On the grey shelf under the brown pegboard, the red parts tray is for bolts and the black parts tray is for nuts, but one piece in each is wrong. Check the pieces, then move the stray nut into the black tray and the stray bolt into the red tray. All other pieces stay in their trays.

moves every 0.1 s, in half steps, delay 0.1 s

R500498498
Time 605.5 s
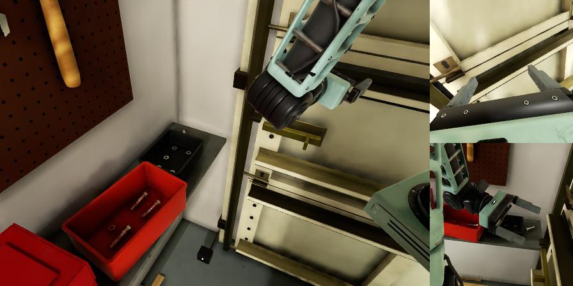C539 R569554380570507571569514429110e558473319

R492502494498500500500
R479508491494500500500
R459516484486498503500
R441522477478496503500
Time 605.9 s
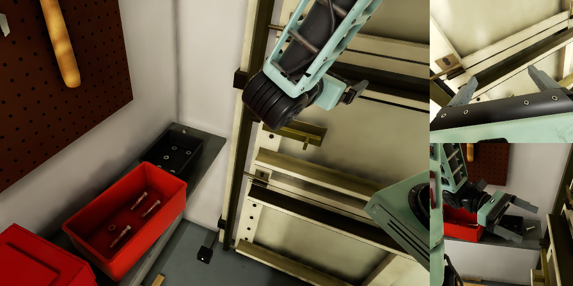C539 R566555379570509570569512429110e557473319

R428528472472494506500
R424530470466492506500
R428528472464490506500
R432526474464488506500
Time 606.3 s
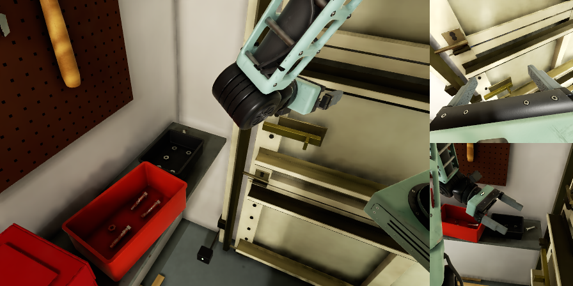C539 R552561374566526570573499431110e556473317

R437526475466488508500
R439524475466488508500
R441522477466486508500
R443522479466484508460
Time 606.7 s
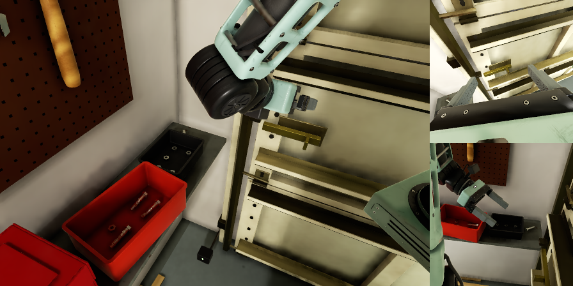C539 R538566368559546566579486440110e556473317

R445522479468482508460
R445522479468482508460
R447520479468482510460
R447520479470480510460
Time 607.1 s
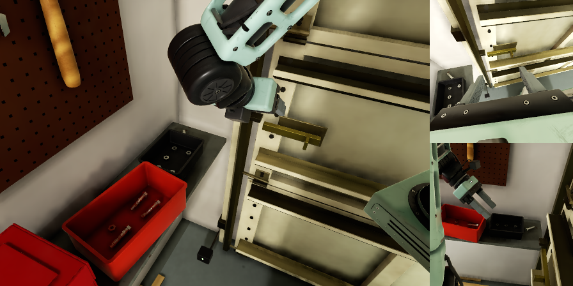C539 R527571364548563560586478454070e557473318

R449520479470478510460
R449520479472478509500
R447520479473478511500
R447520479473476513500
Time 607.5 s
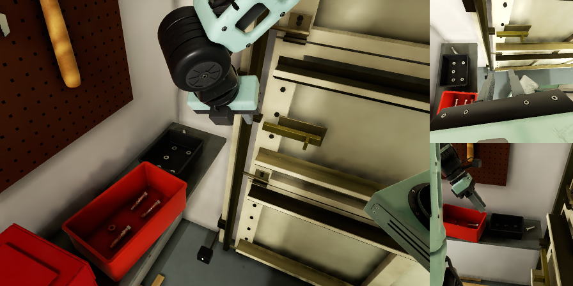C539 R516575360535578552593476472030e558472320

R449522479473474513500
R447520481477474513500
R447522479477474513500
R447520479477474515500
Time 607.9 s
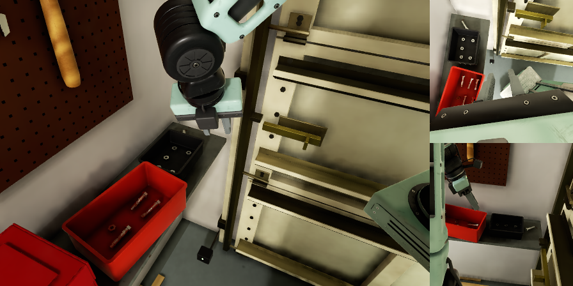C539 R505580356519589542598482493030e558473322

R445520477479474515500
R443522477481474517500
R441524477481472517500
R441524475481472517500
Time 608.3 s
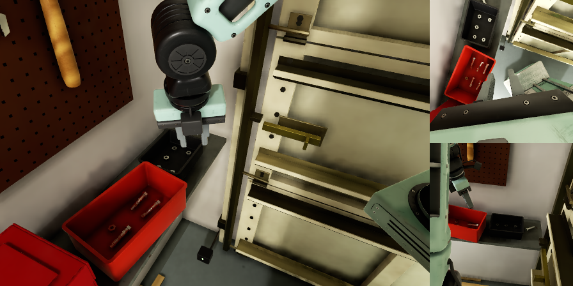C539 R494585351503595530599493514030e557474326

R437526475483472519500
R432526474485472521500
R428526474487472521500
R428528472487474519500
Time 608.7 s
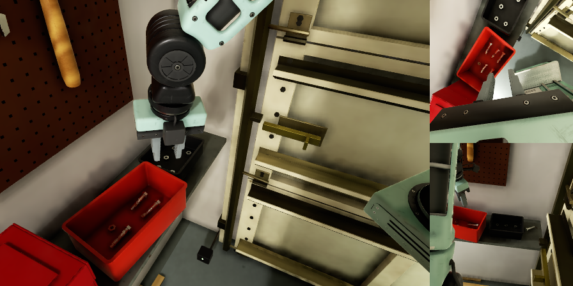C539 R480590346485597518594508534030e554477331

R432528474489478517500
R443522475493482514500e471524514
R457516480497488510500
R471510488498492508500
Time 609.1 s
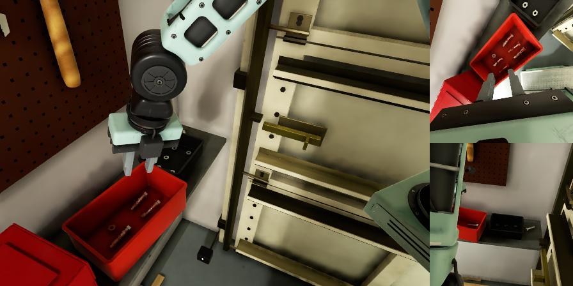C539 R467595341473596508586520546030e548482336

R484506493498496504500
R494502496
hold
hold
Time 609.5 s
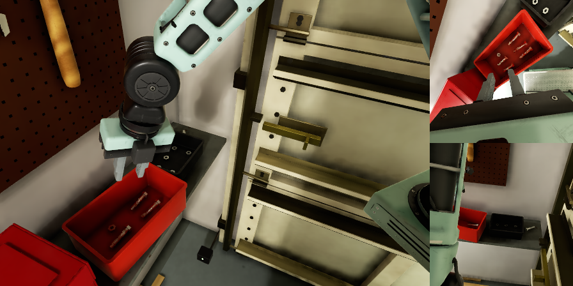C539 R464597340471595506585523548030e545484336

hold
hold
R502496498
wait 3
R492510500502498500500
R482524501504494500500
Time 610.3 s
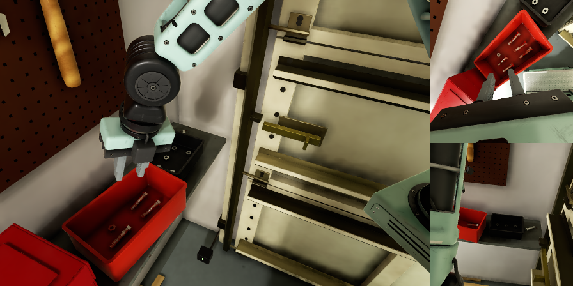C539 R464596340471595506585523548030e545484336

R468542502506486500500
R458556502510480497500
R456568504514476495500
R456572502516472495500
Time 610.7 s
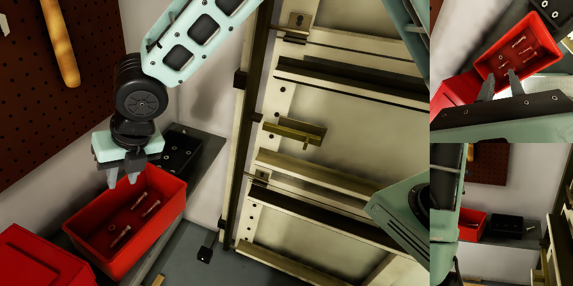C539 R458604341471595508580520556030e538490337

R458572504516470497500
R464574504518468497500
R470574502516470495500
R476574501514474495500
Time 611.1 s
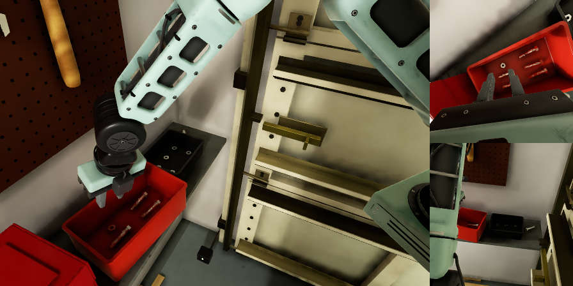C539 R450620341472595513567510573030e526503336

R484566501512480497500
R490554501508484498500
R496538498506490498500
R500524500
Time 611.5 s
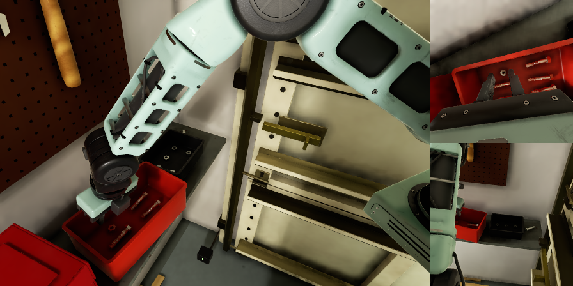C539 R446634342473595516555502584030e519514334

R500510498502498500500
hold
hold
R502498498
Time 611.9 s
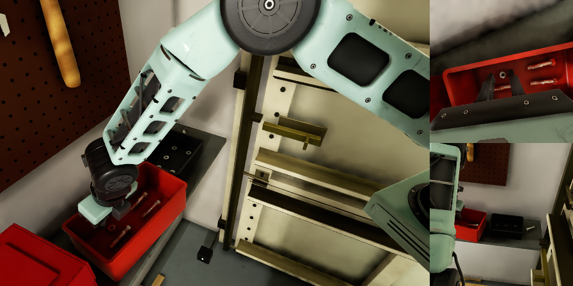C539 R445637342473595517553500585030e517517333

hold
R502504498
R502512500
R502518500500502500500
R502520498
R502522498500502502500
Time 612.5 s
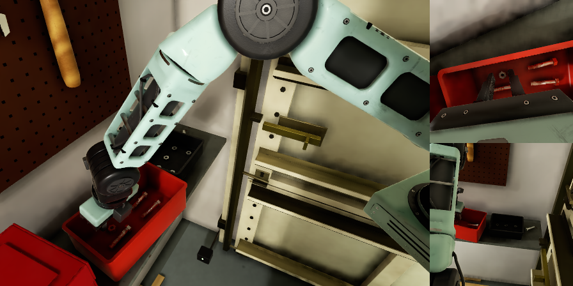C539 R446639342473595517553500584030e516518333

R502520500
R502514500500502500500
R500508498
R500504498
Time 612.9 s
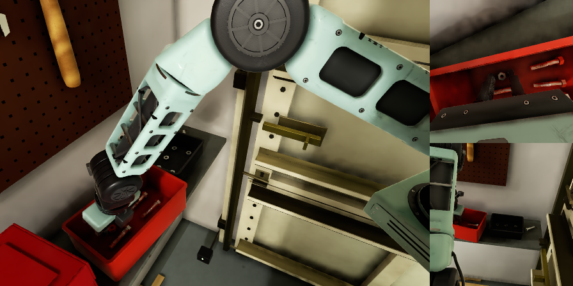C539 R446644342473595517555500584030e515521332

hold
R502500500
R502500500500500500470
hold
hold
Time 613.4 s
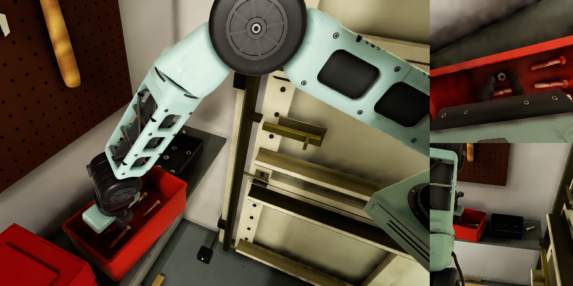C539 R446645342473595517555500584030e514522332

hold
hold
hold
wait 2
R500482498
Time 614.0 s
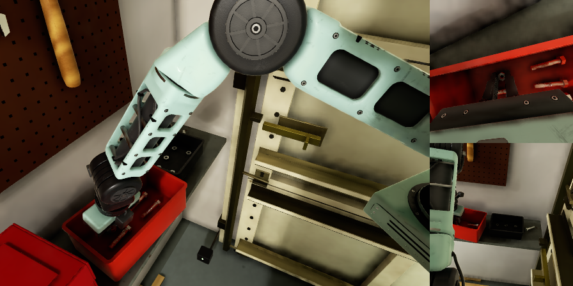C539 R446645342473595517555500584015e514522332

R502464498
R502438502
R504420508
R515410525500502500500e541436520
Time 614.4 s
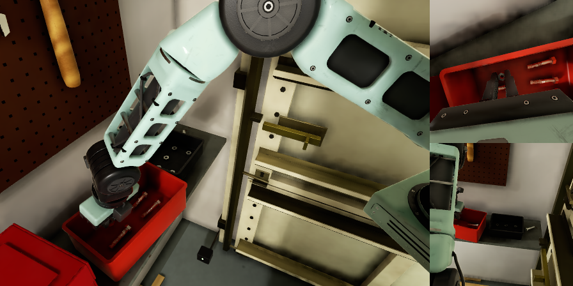C539 R446636342473595518555500584015e517517333

R524412543500504500500
R538430568500504500500
R547454584500504500500
R551470593
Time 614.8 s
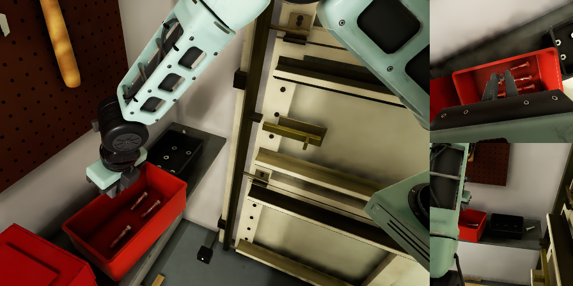C539 R452620353473595518557500582015e526505338

R551476595500504500500
R553478595
R551478595500504500500
R553478597500504498500
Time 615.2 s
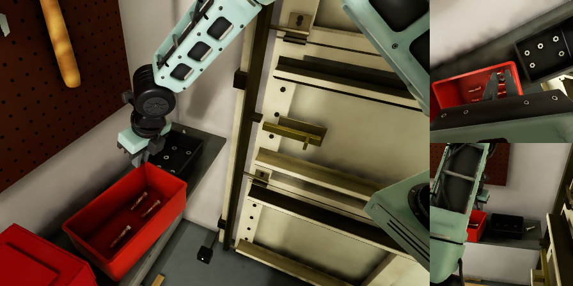C539 R462616372474595519559500581015e535500350

R551480597500504500500
R551490593500504500500
R549506589
R540538570500502500500
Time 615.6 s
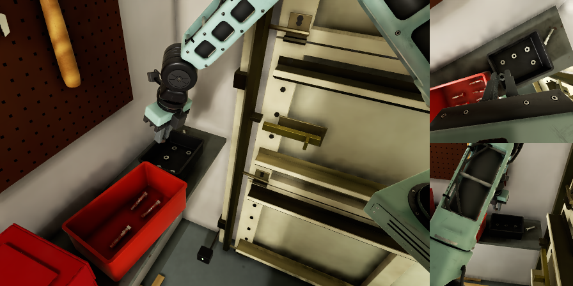C539 R472613393475595519561500579015e546498362

R527564547500502500500
R511572521502502500500
R504562508502502500500
R502544498
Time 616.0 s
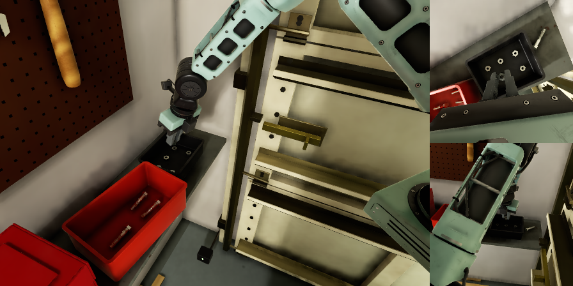C539 R477625401475595520562500579015e546505370

R500526498
R500512498
hold
hold
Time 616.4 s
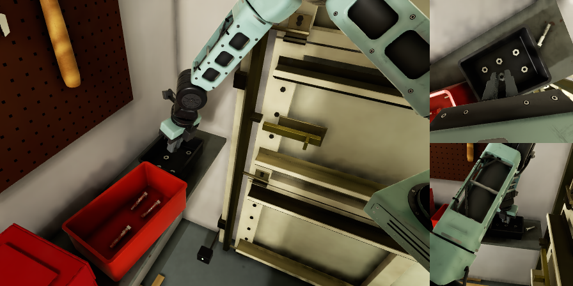C539 R477631402475595520562500578015e543510370

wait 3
R500496498
hold
hold
R500498498
hold
hold
R500510498
R500524498
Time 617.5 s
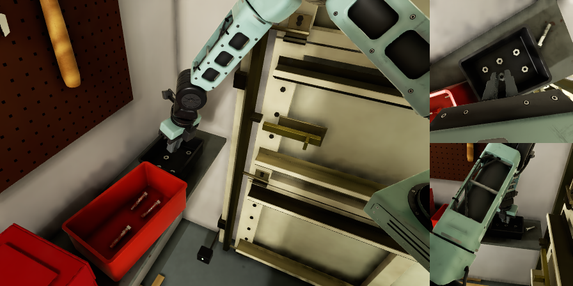C539 R477631401475595520562500578015e542509370

R502534498
R502534500
R500532500
R500532498
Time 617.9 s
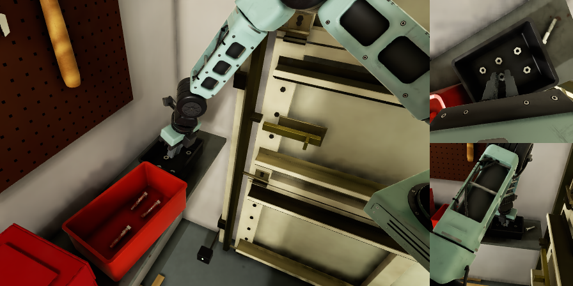C539 R477637401475595520562500578015e540513370

R500528498
R502522498
R502514500
R500508498500500500511
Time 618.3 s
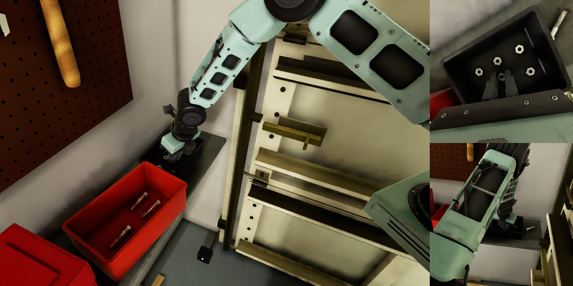C539 R477643401475595520562500578015e537518370

R500504498
hold
hold
hold
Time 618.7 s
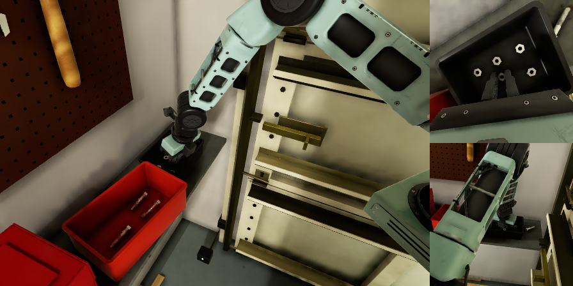C539 R477645401475595520562500578026e536519370

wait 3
R500486500500504500500
R502470506500508500500
R505454520500514500500
R508446538500520500500e522474505
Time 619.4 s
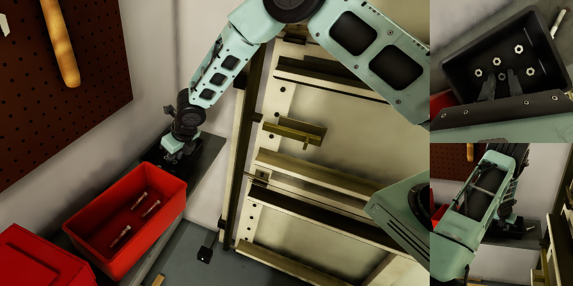C539 R477642402476595520564500577026e537517370

R509448556500526500500e523482509
R512454565500532500500
R514462569500534500500
R514468569500534500500
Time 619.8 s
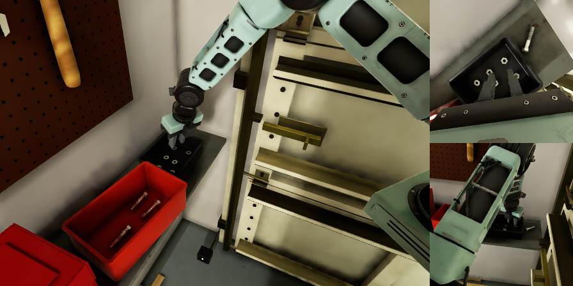C539 R479632412480595524577500564026e542513372

R514478573502534500500
R514488573502534500500
R512506569502532500500
R511524561502528502500
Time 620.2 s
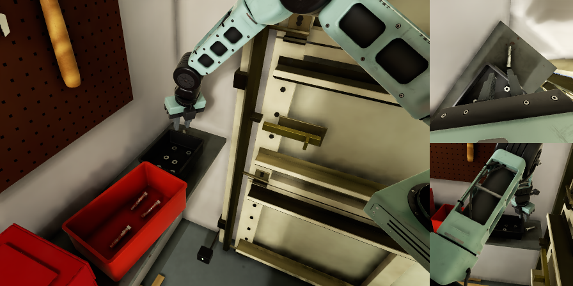C539 R481628427486595529590500544026e543516375

R508538542504522502500
R505540522504516502500
R500532506502508500500
R500522502500504500500
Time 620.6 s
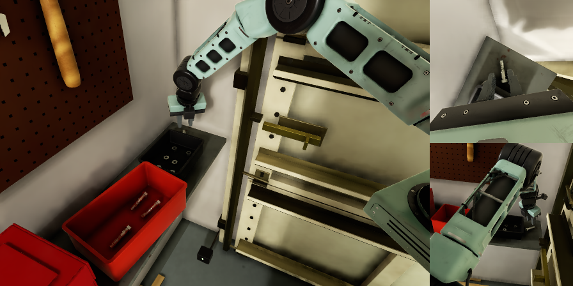C539 R483634437490594532596500528026e540525377

R500510500
hold
R500498498502500500500
hold
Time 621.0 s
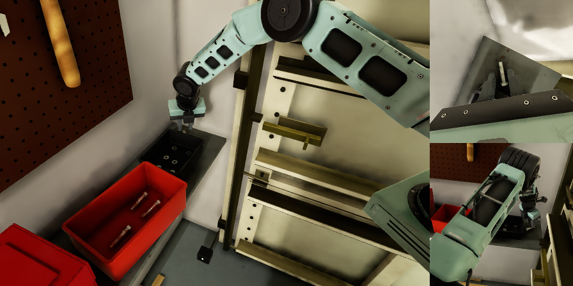C539 R482638437491594532596500527026e539527378

hold
hold
R502508500500502500500
R502518500500504500500
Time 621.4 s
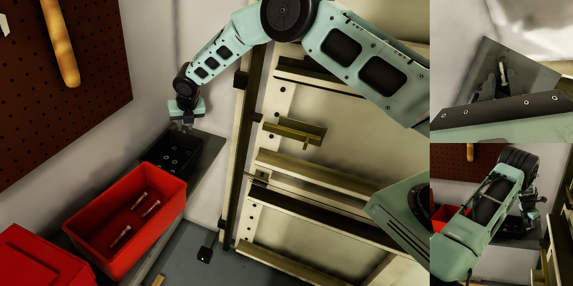C539 R482638437491594533596500526026e539527377

R500524498498506500500
R498522498
R500520498500502500500
R502518498
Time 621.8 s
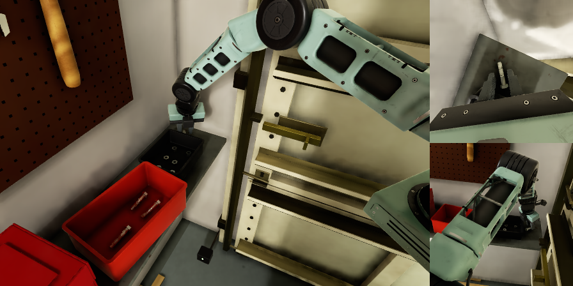C539 R483643437492594532597500523026e538531378

R500512500500502500500
R500508500
hold
hold
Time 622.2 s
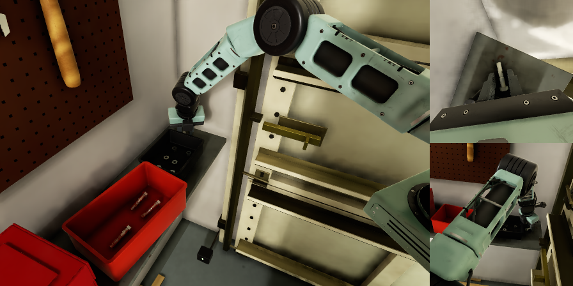C539 R483646438492594532597500522026e537534378

R502498498502500500474
hold
R500500498500500500500
hold
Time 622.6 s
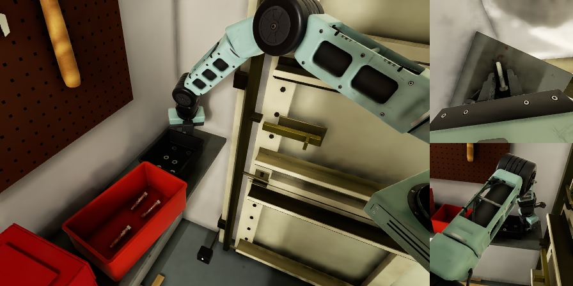C539 R483646437492594533597500522017e537533378

hold
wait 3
R500484498500498500500
R500466498500496500500
R500438500498492500500
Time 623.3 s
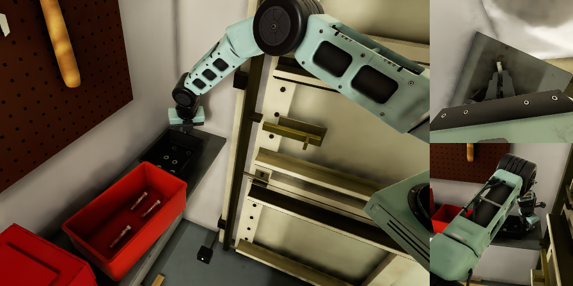C539 R483645437492594532597500523007e537533378

R500418496498488498500
R497406484498486498500
R488408467498482498500
R479434439498480498500
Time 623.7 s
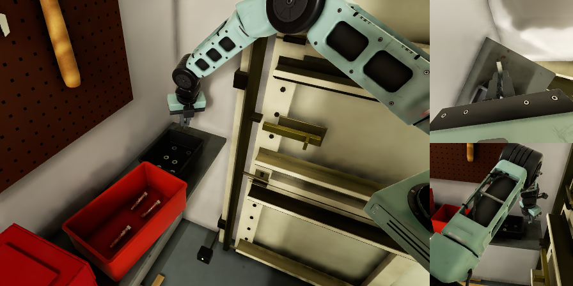C539 R482630436491595531595500530007e542522378

R469462414498478500500
R464484396498476500500
R462488394498474500500
R464492396498474498500
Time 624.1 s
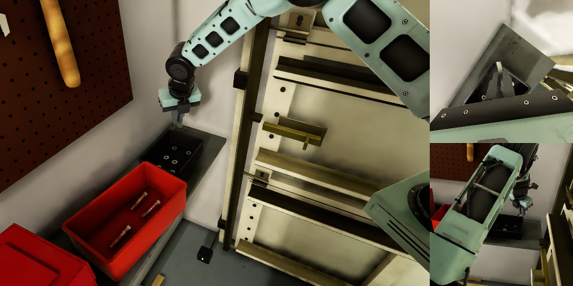C539 R477621421486595528590500544007e542511371

R462492396498474498500
R462490394498472500500e480476455
R464490396500472500500e482476455
R464490396500472502500e484480459
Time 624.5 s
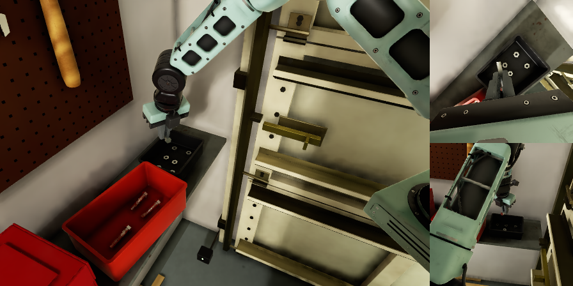C539 R469620399482596524579500561007e539506363

R464492396500472502500e484484461
R464492398500472500500
R464490396500474500500
R464492394500474502500
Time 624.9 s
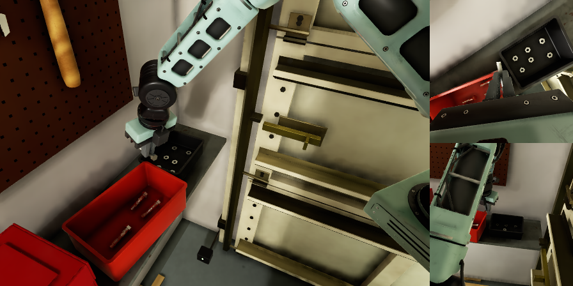C539 R462618378477595520566500575007e535502354

R464492396500476502500
R465504400500476502500
R467520408502478502500
R478550435502482502500
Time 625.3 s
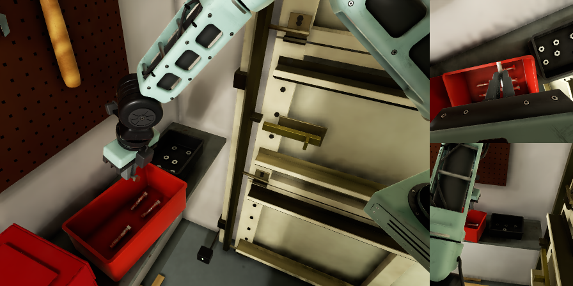C539 R455617357473595516552500586007e531501345

R490572466502486502500
R499578490500488502500
R500564496500490502500
R502542500500494502500
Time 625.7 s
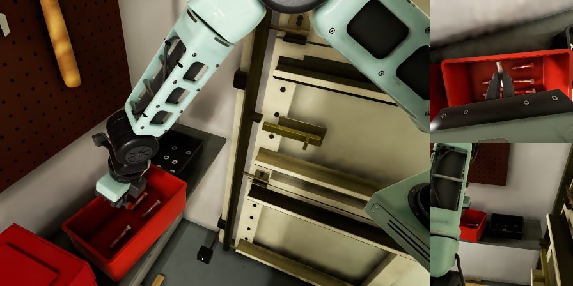C539 R452630348470595513541500591007e524509340

R502526500
R500512500
hold
hold
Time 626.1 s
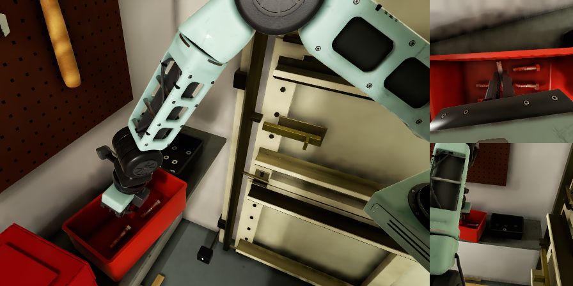C539 R452637348469594513539500592007e521513340

hold
R502506498
R502514498502500500500
R502520498
R502520500
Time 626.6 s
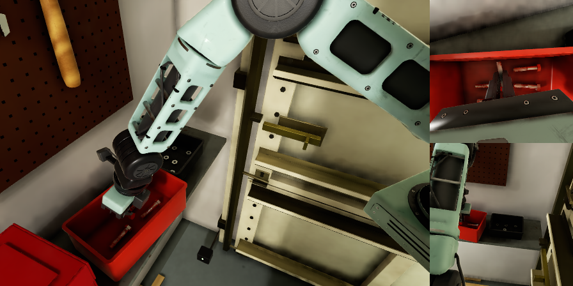C539 R452639348469594513539500592007e520514339

R502518500
R502516498
R502512498
R502508500500500500510
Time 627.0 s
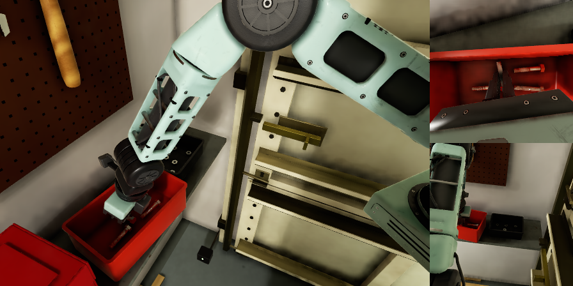C539 R452643348469594513539500592007e518517337

hold
hold
hold
hold
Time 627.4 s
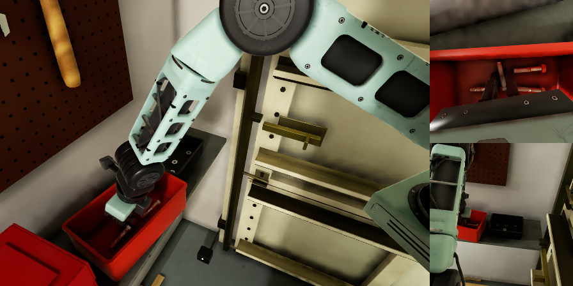C539 R452644348469594513539500592017e518518337

hold
R500486498
R500470498
R500448500
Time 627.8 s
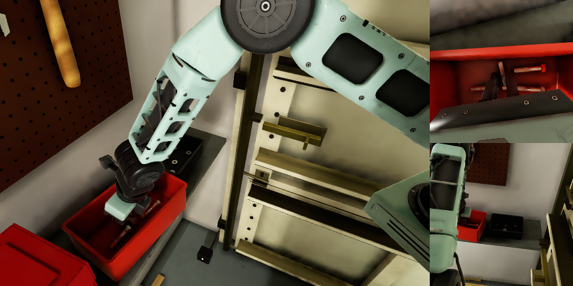C539 R452643348469594513539500592017e518517337

R502430500498498500500
R502412500
R504404500496500498500e548444527
R512400495496500498500
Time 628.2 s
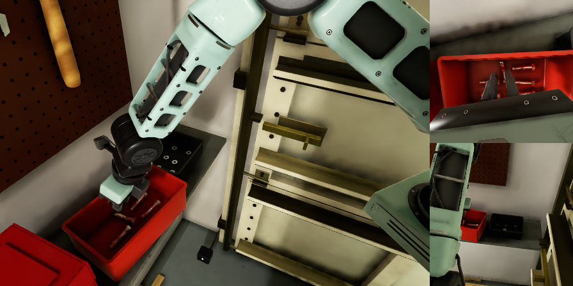C539 R452628348469594512538501592017e524509342

R524406493496500498500
R539418488496498498500
R549434487496498498540
R549452485496500498540
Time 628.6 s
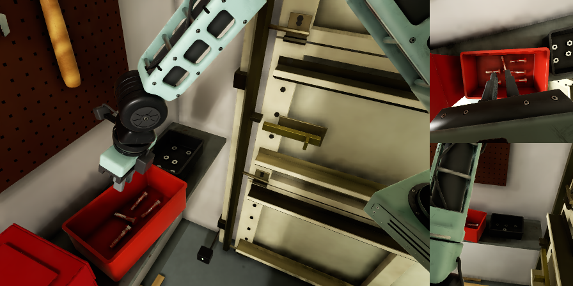C539 R458610347470595509538503593017e535496345

R543466488498500498540
R532480490498500500540
R522488495498500500540
R512494495500500500524
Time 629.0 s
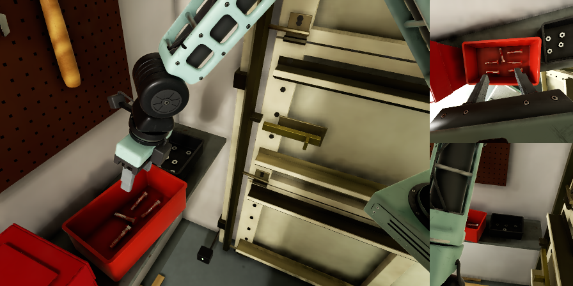C539 R466604345470595507538505592057e544488345

hold
hold
hold
hold
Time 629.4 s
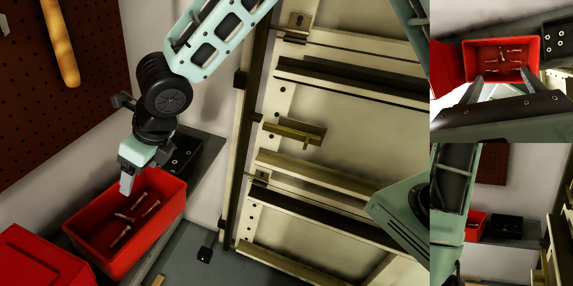C539 R467603345471595508538504593080e545487344

hold
hold
hold
hold
